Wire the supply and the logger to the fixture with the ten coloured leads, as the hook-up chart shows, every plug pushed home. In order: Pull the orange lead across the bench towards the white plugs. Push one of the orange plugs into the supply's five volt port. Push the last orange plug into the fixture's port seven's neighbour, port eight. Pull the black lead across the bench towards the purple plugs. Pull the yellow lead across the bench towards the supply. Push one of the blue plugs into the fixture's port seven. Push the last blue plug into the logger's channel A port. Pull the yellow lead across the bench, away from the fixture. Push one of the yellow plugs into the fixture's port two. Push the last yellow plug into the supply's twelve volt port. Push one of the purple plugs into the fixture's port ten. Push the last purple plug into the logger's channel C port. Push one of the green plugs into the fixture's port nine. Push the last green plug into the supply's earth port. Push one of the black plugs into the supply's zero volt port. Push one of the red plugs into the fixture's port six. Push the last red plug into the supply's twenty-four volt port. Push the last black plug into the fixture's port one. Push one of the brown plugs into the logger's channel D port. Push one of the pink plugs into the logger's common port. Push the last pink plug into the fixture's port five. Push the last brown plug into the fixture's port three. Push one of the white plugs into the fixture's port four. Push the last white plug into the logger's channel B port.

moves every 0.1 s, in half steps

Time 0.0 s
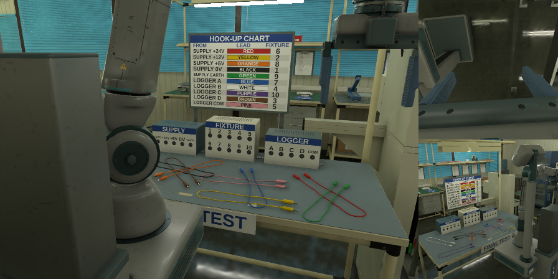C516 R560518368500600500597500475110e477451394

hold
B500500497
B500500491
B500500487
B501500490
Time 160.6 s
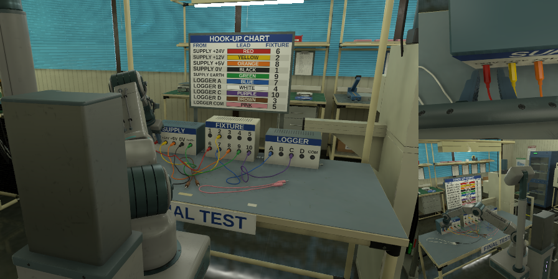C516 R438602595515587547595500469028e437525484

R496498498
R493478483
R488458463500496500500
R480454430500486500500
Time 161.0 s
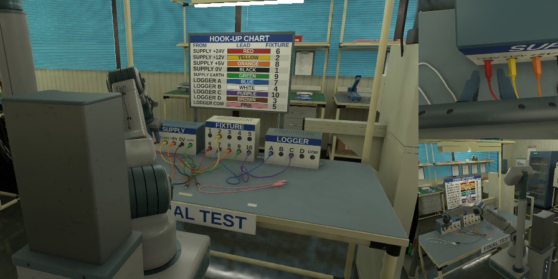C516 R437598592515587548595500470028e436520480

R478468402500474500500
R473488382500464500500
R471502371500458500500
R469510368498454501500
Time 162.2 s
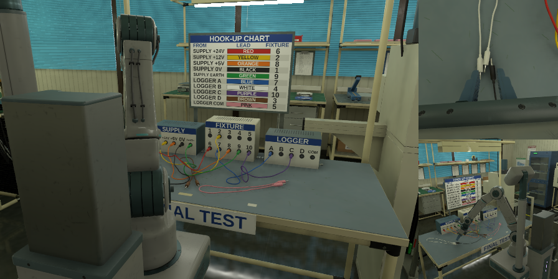C516 R423602535483586547594500535028e454489449

hold
R506526506497498499490
R512548512495496499489
R512560512
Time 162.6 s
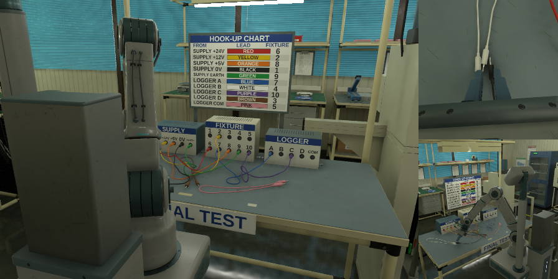C516 R424607536482588545593500536017e455491453

R505548504
R499528498
R500510500500500500500
hold
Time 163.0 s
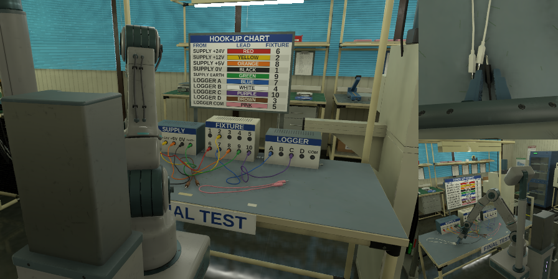C516 R425613537482588544593500537017e454494458

R500500500500500500483
hold
hold
hold
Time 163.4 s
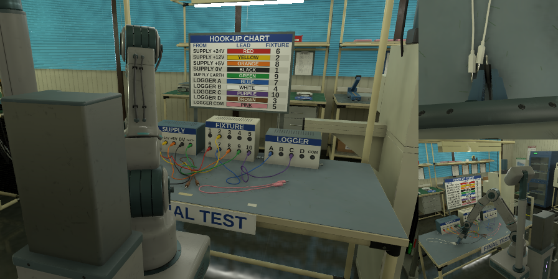C516 R425613537482588544593500537010e454494458

hold
hold
hold
hold
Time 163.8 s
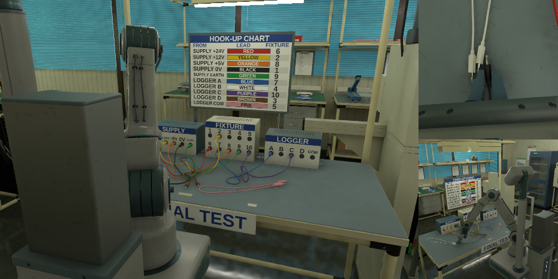C516 R425613537482588544593500537010e454494458

hold
hold
hold
R500472500
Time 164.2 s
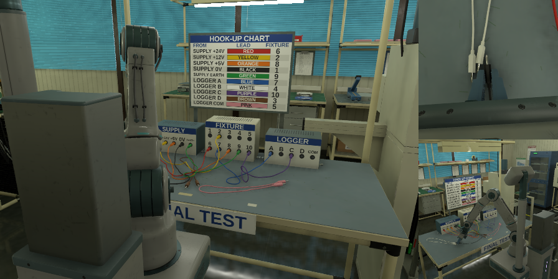C516 R424613537482588544593500537010e454494458

R503442501
R509412504500502500500
R524406509500506500500
R555422523500516500500
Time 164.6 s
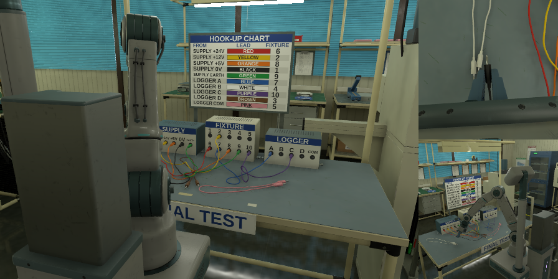C516 R428596538484588545594500534010e457489449

R589448538500524500500
R612470549500530500500
R617478550502532499500
R617480550503532501500
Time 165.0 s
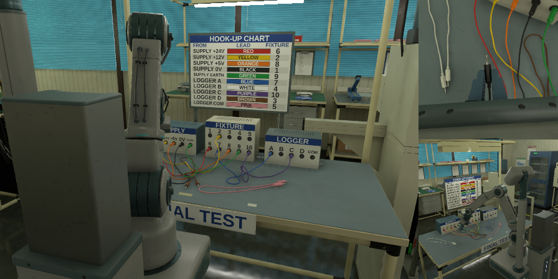C516 R450589547494588548599500513010e462488447

R619482549502532499500
R619482549502532499500
R616480548502530499500
R616480548502530499500
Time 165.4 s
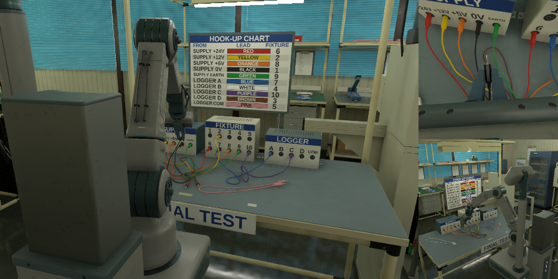C516 R474585557504587549600500491010e466490452

R616482548502532499500
R609490548502530499500
R600500544502526499500
R567522532502518499500
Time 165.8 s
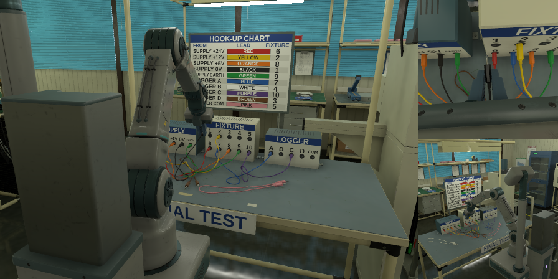C516 R496584567514587548596500472010e470495460

R530538520
R508530509
hold
hold
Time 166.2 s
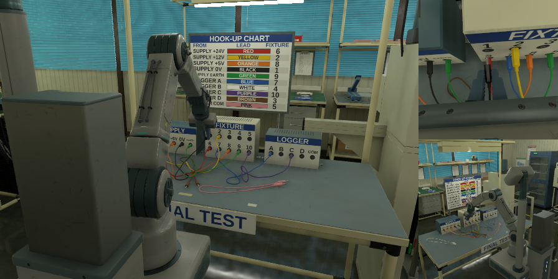C516 R498589568515587548595500470010e471499464

hold
hold
hold
R500498500498504501500
R502496503497506502500
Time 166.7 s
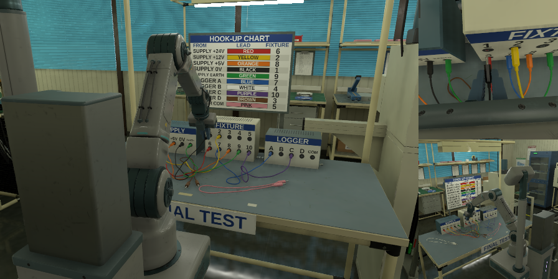C516 R498589568516587547595500468010e471499464

R504498511497504502500
R507500519
R507502524
R508498525
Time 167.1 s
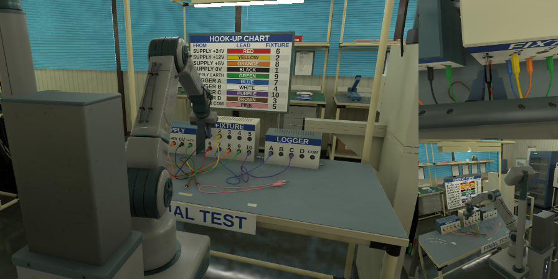C516 R499589572516588545595500467010e471501467

R508500530
R508500525
R506500522
R504500514
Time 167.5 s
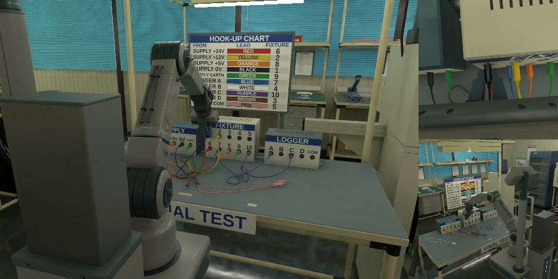C516 R500588574515589544595500467010e472504470

R501502506
R498502497
R497500495
R497500495
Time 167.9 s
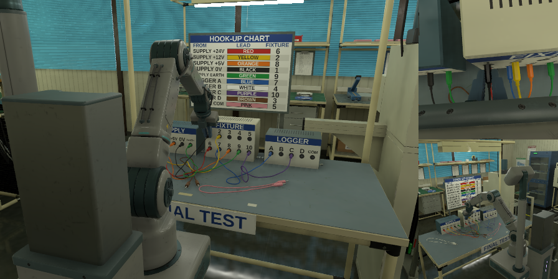C516 R500589574516587546595500467010e472503469

hold
hold
R498500497498500501518
hold
hold
